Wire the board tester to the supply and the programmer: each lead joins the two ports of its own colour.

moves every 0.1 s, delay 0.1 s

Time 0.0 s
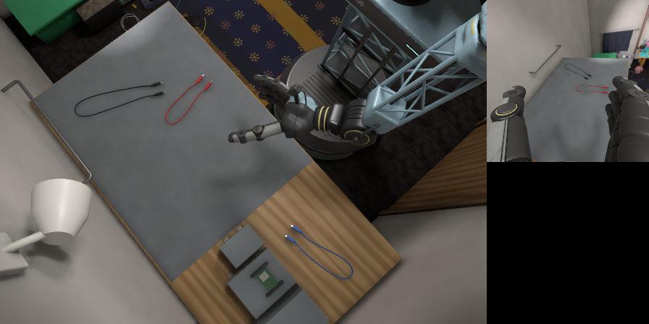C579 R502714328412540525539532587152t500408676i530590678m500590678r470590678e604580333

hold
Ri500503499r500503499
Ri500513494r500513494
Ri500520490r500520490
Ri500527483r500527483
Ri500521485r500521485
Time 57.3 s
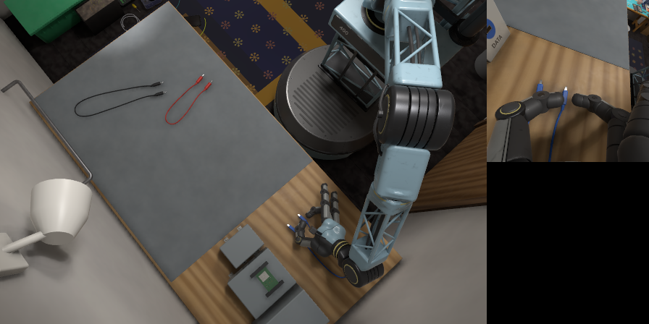C579 R550796261458575552561481577012t500481658i530625657m500517660r470625657e579659304

R501502503
R502501503
R504500504
R505500505
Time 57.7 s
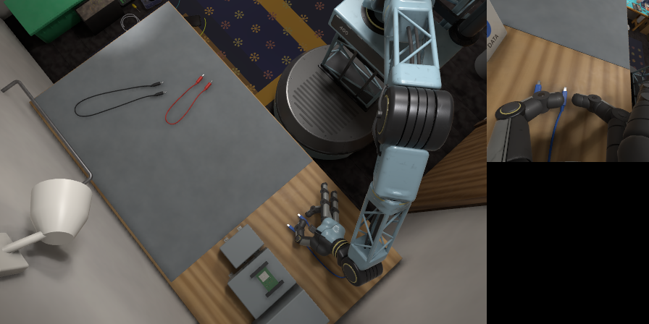C579 R550797262458575552561481577012t500482657i530625657m500517660r470625657e579660304

R505501505e505498500
R504501504t500499501e505499499
hold
hold
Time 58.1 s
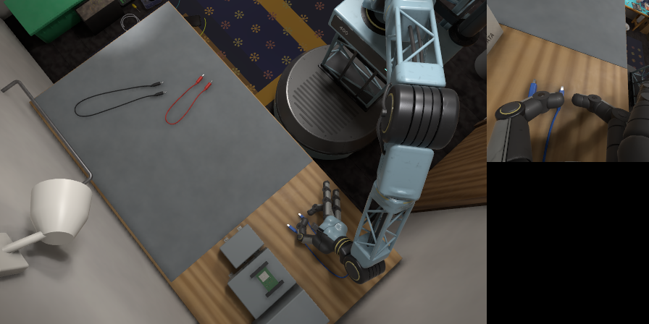C579 R552797264458575552561481577012t500482657i530625657m500517660r470625657e581658304

hold
R499500500
R498499499
R496499497t500499501
R495501496
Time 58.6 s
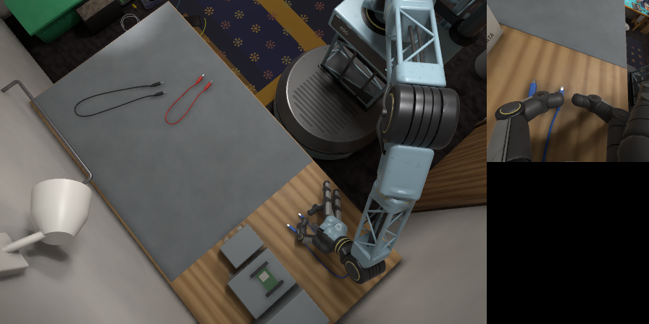C579 R552797264458575552561481577012t500481658i530625657m500517660r470625657e581658304

R496502497
R498503499
R501503502
R503502503
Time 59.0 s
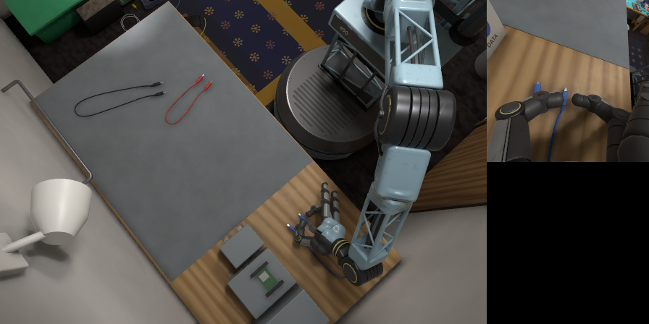C579 R550797262459575552561481577012t500481658i530625657m500517660r470625657e580660304

R505502505t500499501
R506502506
R505502506
R505502505t500499502
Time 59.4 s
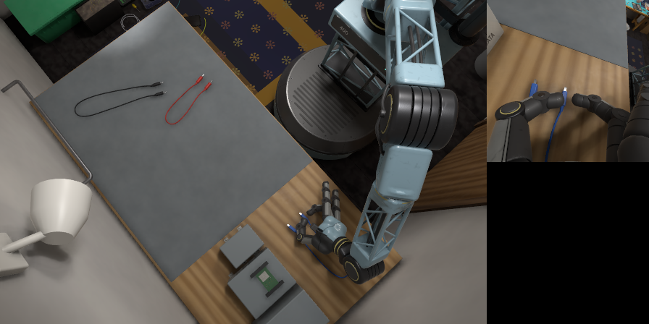C579 R551797264458575552561481577012t500482657i530625657m500517660r470625657e580659304

hold
hold
Rt500499502
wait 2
R501499502
R500497501501500499500t500501501m500498500
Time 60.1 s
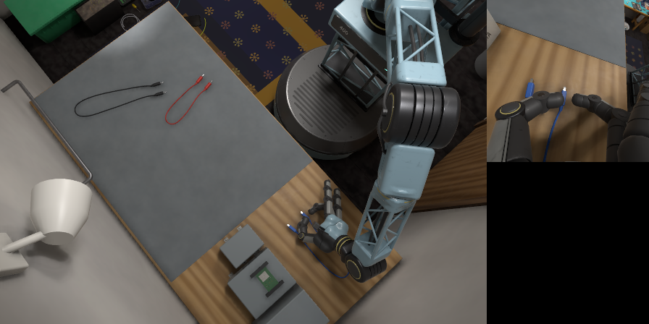C579 R552797265458575552561481577012t500481658i530625657m500517660r470625657e581658305

R499497498503502499500t500505500m500495500
R497499494504504498500
R496503493505504498500t500505499m500495500
R496503493505504498500t500504500m500495500
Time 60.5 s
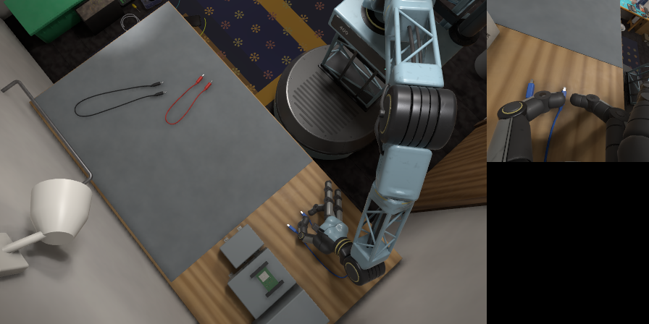C579 R552796264461574555563478575005t500484658i530625657m500513660r470625657e580660304

R498503496t500504500m500495500
R499501498502501500500t500504500m500496500
Rt500500499m500498499r500499500
Rt500502499i500496503m500496498r500497503
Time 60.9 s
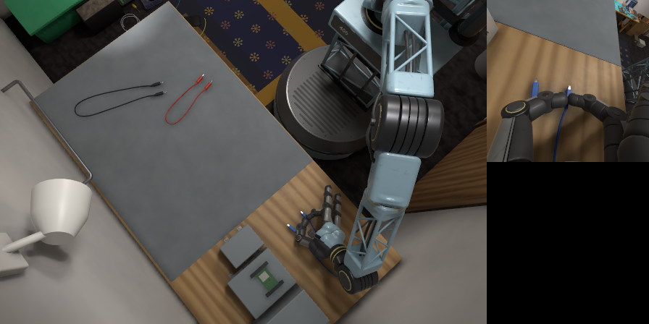C579 R551797262464572560565473571000t500488658i530625657m500509661r470625657e578665302

Ri500494505r500495504
Rt500502499i500493506r500493506
Ri500492506r500495504
Ri500493505
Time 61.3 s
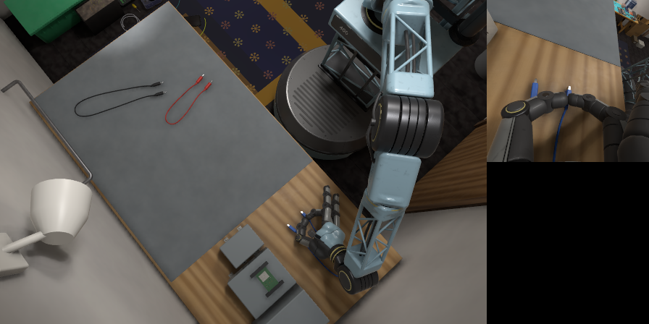C579 R551797262464571560565473571000t500488658i530619661m500508660r470617663e578666302

Ri500497502r500505496
R499499499t500500499i500504497m500500499r500505496
Rt500498500i500509493m500503500r500505496
R499500500t500497500i500510492m500504500r500505496
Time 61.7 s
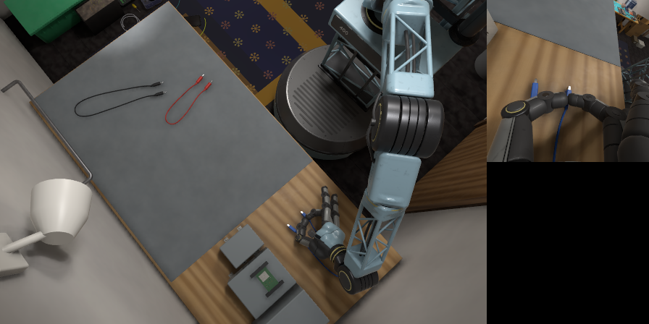C579 R551797262464571560565473571000t500488658i530615665m500508660r470616664e578666302

Rt500498500r500505496
Rr500505496
Rr500505496
hold
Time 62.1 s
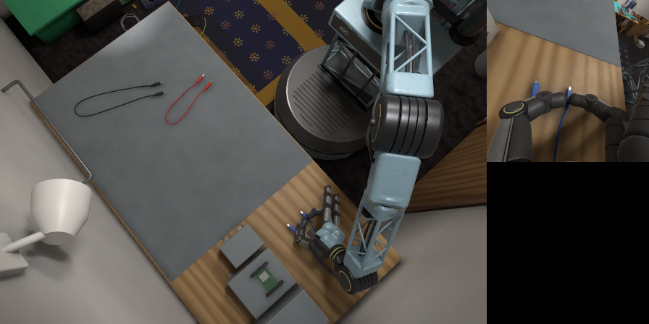C579 R551797262464571560565473571003t500486658i530624657m500512660r470621660e578666302

hold
Rt500504500m500496500
Rt500505500m500495500
Rt500505500m500495500
Rt500505497i500498502m500491495r500500499
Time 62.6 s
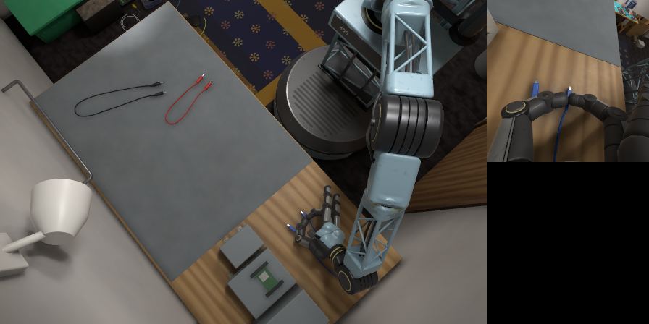C579 R551797262464571560565473571000t500488658i530624657m500509661r470623659e578666302

Rt500503498i500493506m500494497r500491507
Rt500502499m500496498r500493506
Ri500492506r500498502
Rt500501499i500493505m500497498
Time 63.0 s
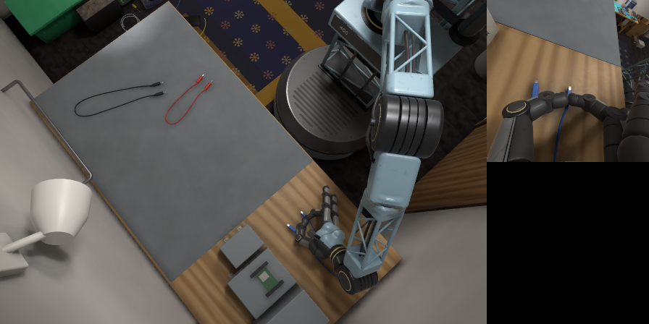C579 R551797262464571560565473571000t500489658i530618662m500508661r470613667e578666302

Ri500494504r500503498
R499500499i500495503
Ri500497502
R500500500t500501499m500498498
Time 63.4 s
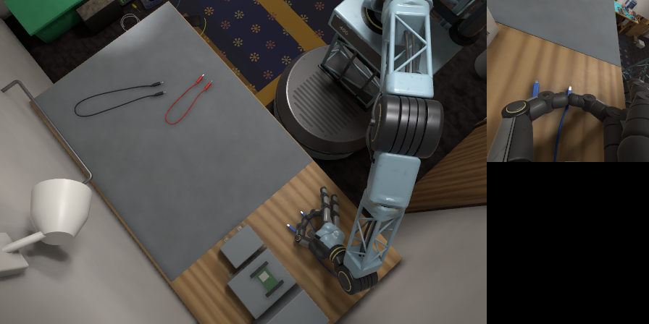C579 R551797261464571560565473571000t500489658i530611667m500508660r470616665e578666302

hold
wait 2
Rt500500499i500502499m500498499r500501499
Rt500498500i500507495m500501500r500504497
Rt500496500i500512491m500504500r500507494
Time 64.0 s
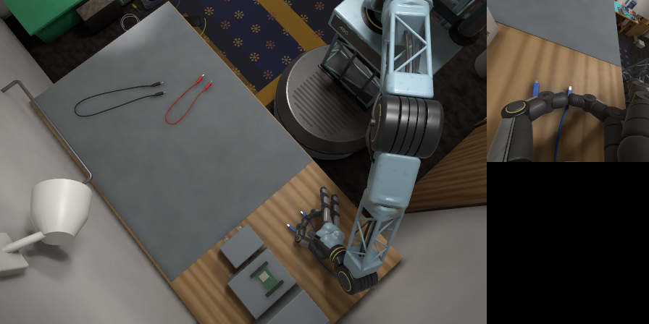C579 R551797262464571560565473571000t500488657i530612667m500509660r470617664e578666302

Rt500496500i500512490m500505500r500507494
Rm500503500
Rt500499500
Rr500501499
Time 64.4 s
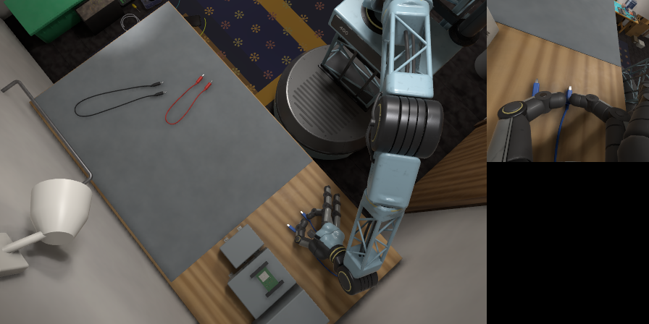C579 R551797262464571560565473571005t500485658i530624657m500513660r470624658e578666302

hold
Rt500501500m500499500
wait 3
R500501500
R500502500
R500503500
R500503500
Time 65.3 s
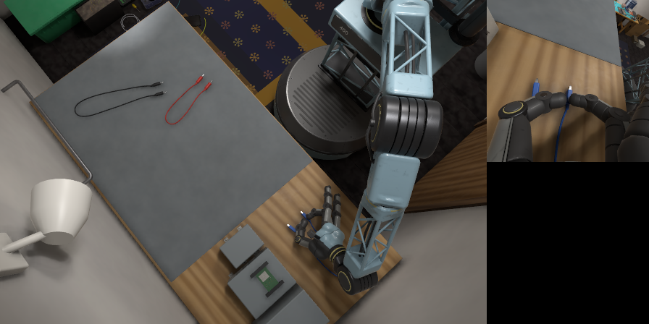C579 R551798262464571560565473571003t500485657i530625657m500512660r470624657e578666302

R500503501
R500500500
hold
hold
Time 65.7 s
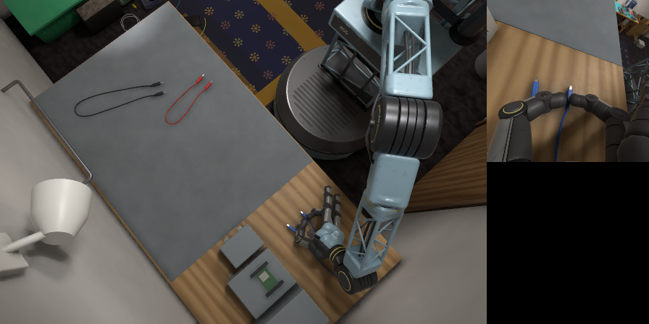C579 R551798261464571560565473571003t500485657i530625657m500512660r470624657e578667302

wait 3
R500500501m500500501
hold
R501501502
R502501503m500501501
R503501504
R504501504
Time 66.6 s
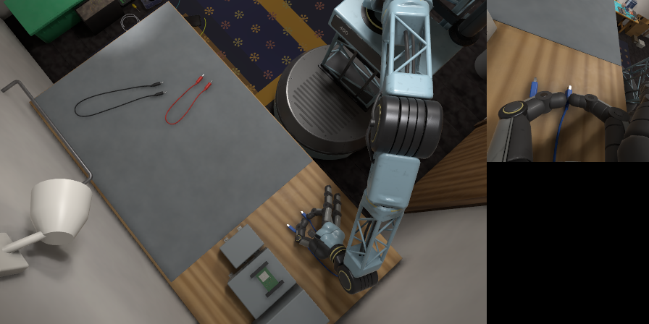C579 R552798262464571560565473571002t500485658i530625657m500511660r470624657e578666302

R504502504
R503502503
R501501502m500501501
hold
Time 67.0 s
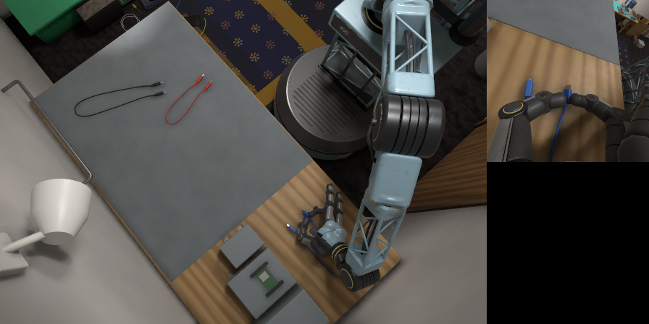C579 R553798263464571560565473571004t500485658i530625657m500513661r470624657e578665302

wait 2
Rm500499499
R500500501
R502500502499500500500
R503501503498500501500t500496500m500503499
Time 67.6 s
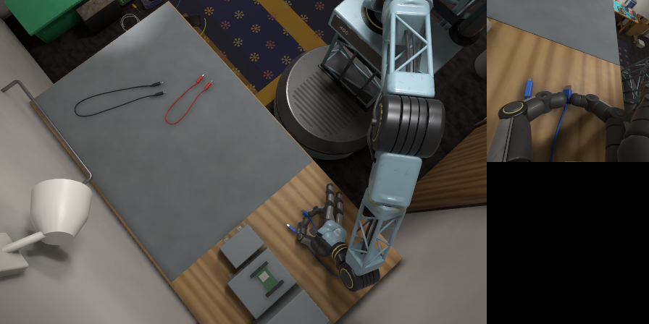C579 R553798264464571560565473571004t500485657i530625657m500513661r470624657e578665302

R504501504498500502500t500494501m500505500
R503501504498500503500
R502501502497500502500t500496501
R500501501497500502500t500497501
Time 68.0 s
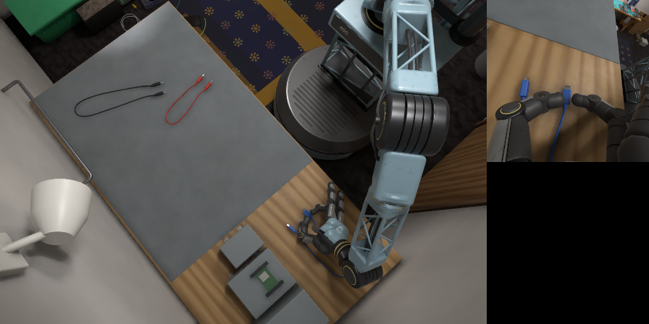C579 R554799265462572558566477572012t500482657i530625657m500517660r470624657e580663302

R499501500498500502500t500497501
R500502500
R500504501499500501500
R500505501
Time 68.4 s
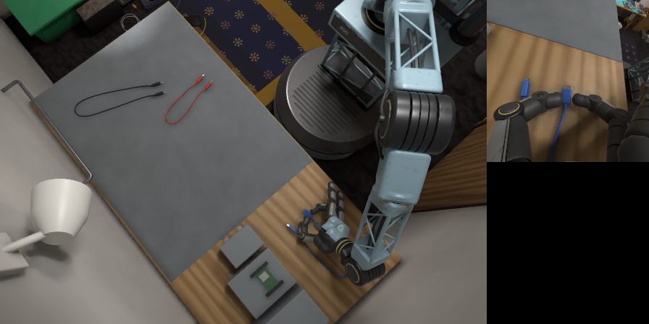C579 R554799265460573556566481572015t500480657i530625657m500518660r470624657e581662303

R501506501
R501507501t500498502
Rt500500502
Rt500501501
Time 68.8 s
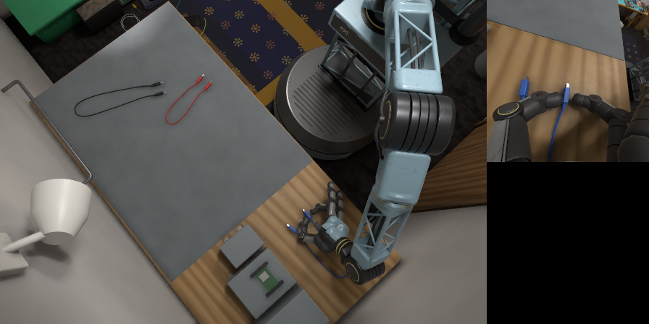C579 R554801265460573555567482572016t500479658i530625657m500518660r470624657e581663302

hold
Rt500501500
hold
R500500501
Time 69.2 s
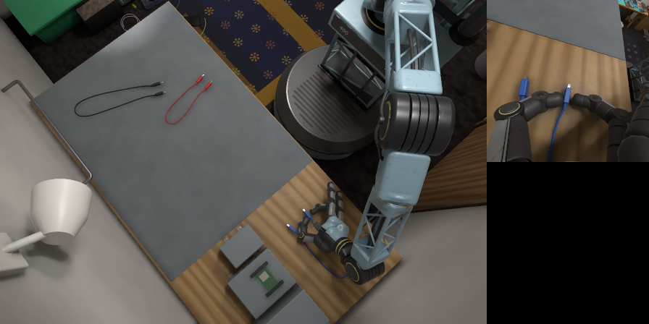C579 R554801265460573555567482572014t500480658i530625657m500518660r470624657e581663302

R500496501
R500492501
R500488500
R500489500t500501500m500498500
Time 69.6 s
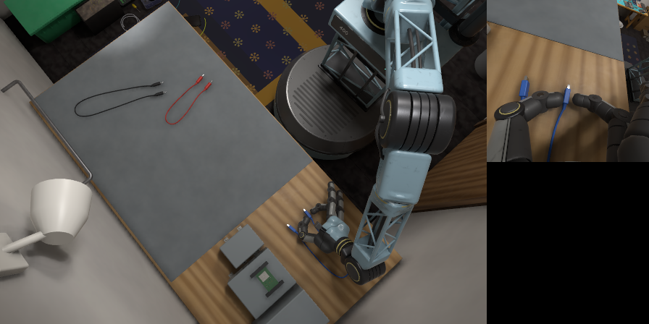C579 R554799265460573555566482572014t500480658i530625657m500518660r470624657e581662303

R497493498503505497500t500505500m500495500
R494497497506510494500m500495500
R492501496505509495500t500501499i500500501m500497498
R494502497t500507495i500497503m500487492r500496503
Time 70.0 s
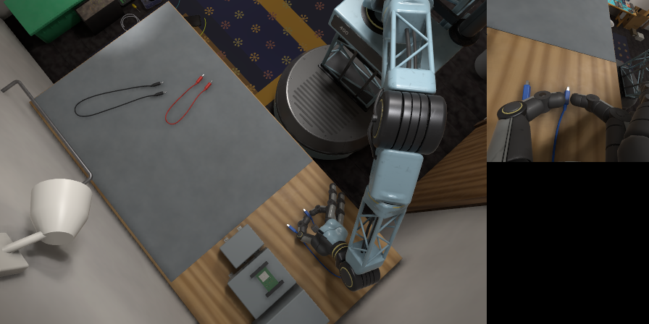C579 R553796264468572562571475566006t500484658i530625656m500513660r470624657e578663303

R498501498t500501500i500500501m500499500r500500499
R498501499500500500500t500503498i500498502m500495498r500499501
R499501500t500499502i500501499m500505504r500503498
hold
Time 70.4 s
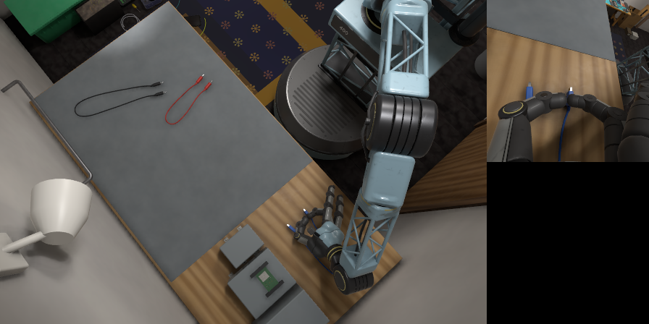C579 R552797263470572563572474564000t500486656i530623659m500508657r470623658e576666302

Rm500504502
Ri500503497
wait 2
R501500500i500504496
R502501500
R502502500
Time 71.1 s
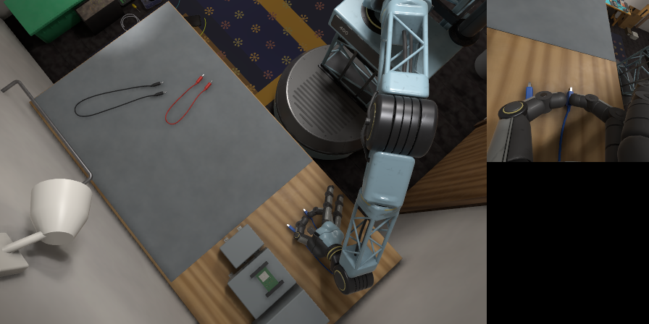C579 R552797263470572563572474564004t500485658i530622659m500512660r470625657e576666302

R501503500
R500504500
R500504501
R500500500
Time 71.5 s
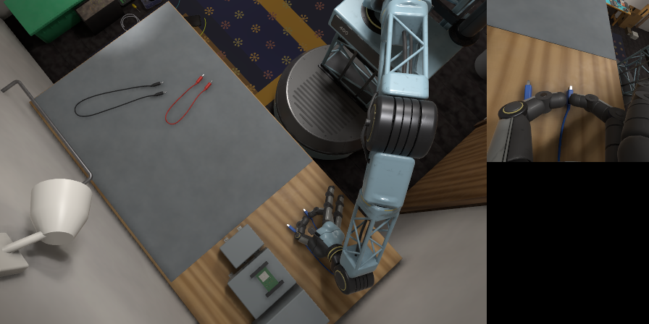C579 R553798263470572563572474564004t500485658i530622659m500512660r470625657e576667302

hold
Rm500500501
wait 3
Rm500500501
R500501501
R501501502
R503501503m500500501
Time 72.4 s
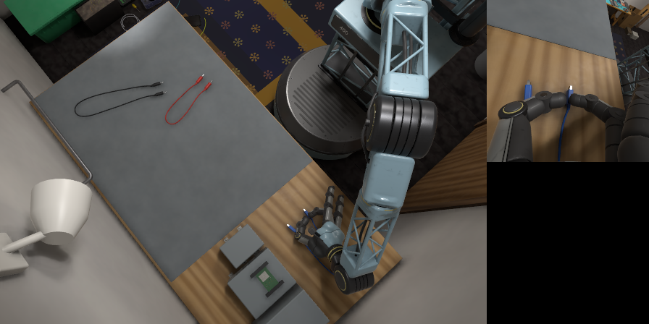C579 R553798263470572563572474564003t500485658i530622659m500512660r470625657e576667302

R504501504
R505501504m500501502
R505502504m500502502
R504502504
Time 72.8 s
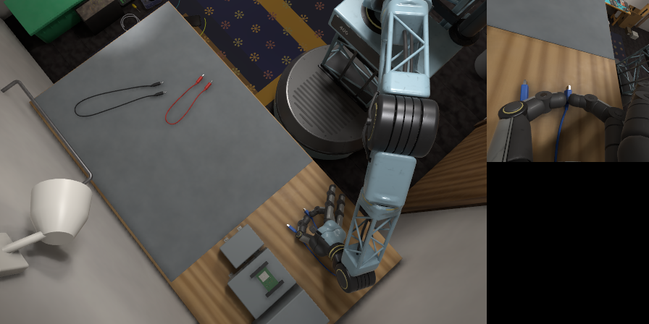C579 R554798264470572563572474564002t500485658i530622659m500511659r470625657e576666302

R504502504
R503502504
R503502503
Rm500499499
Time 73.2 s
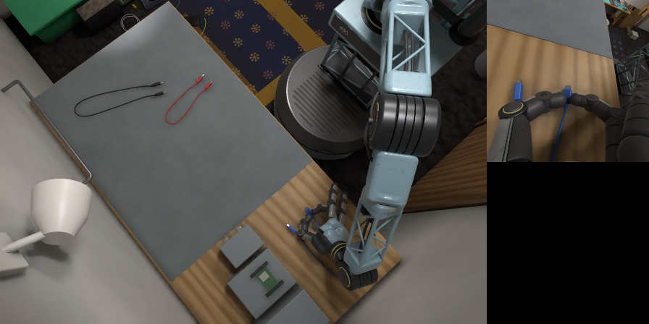C579 R556799266470572563572474564004t500485658i530622659m500513661r470625657e577665302

hold
Rt500500501
hold
Rm500498498
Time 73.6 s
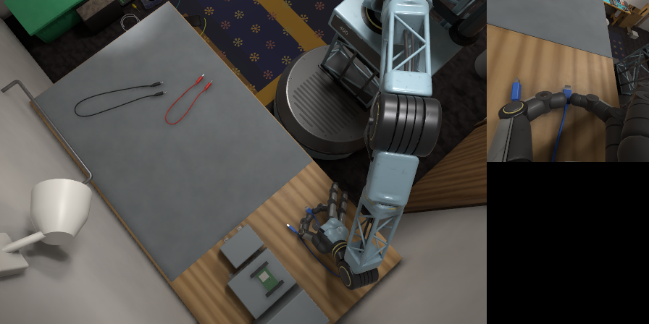C579 R556799266470572563572474564004t500486657i530622659m500513661r470625657e577665302

hold
Rt500499501m500499499
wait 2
R499501500m500500501
R498501499499500501500t500495502m500503501
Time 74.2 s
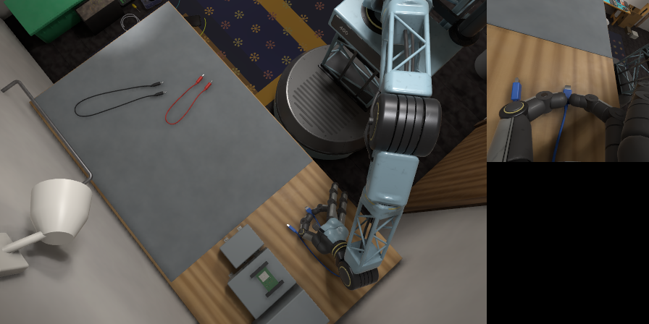C579 R556799266470572563572474564002t500486657i530622659m500512659r470625657e577665302

R497501498498500502500t500493501m500504500
R497501498498500503500t500492502m500504500
R498502499498500503500t500493501
R499501500497500503500t500499500
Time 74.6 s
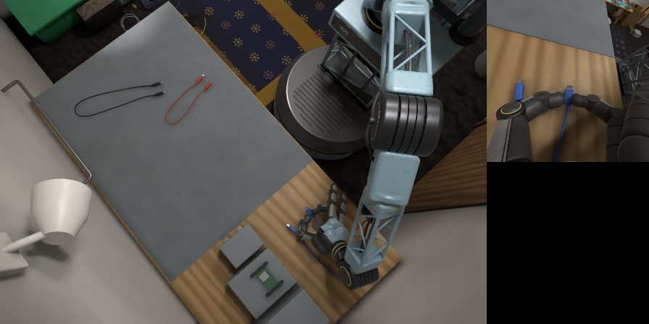C579 R555799265468572561573477565011t500481658i530622659m500515660r470625657e577665302

R500501500t500502499
R501500501498500502500
R502501501
R503500503
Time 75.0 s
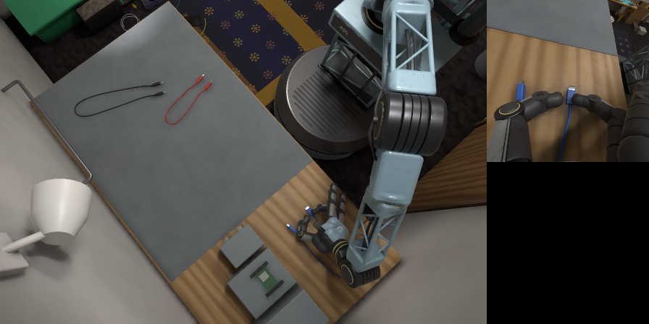C579 R555800265466573559573481565012t500481658i530622659m500516660r470625657e579664302

R504500504
R504500504
R504501503
R503501502
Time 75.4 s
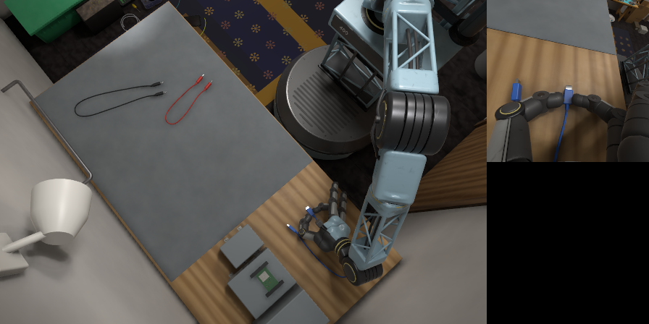C579 R557800267465573559573482565012t500481658i530622659m500516660r470625657e580663303

R502501501
R501501501
hold
hold
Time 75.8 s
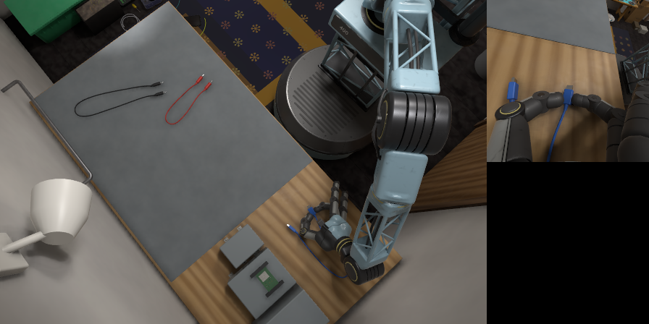C579 R557800267465573559573482565012t500481658i530622659m500516660r470625657e580663303

hold
Rt500498500m500502500
R500499501
R500496501
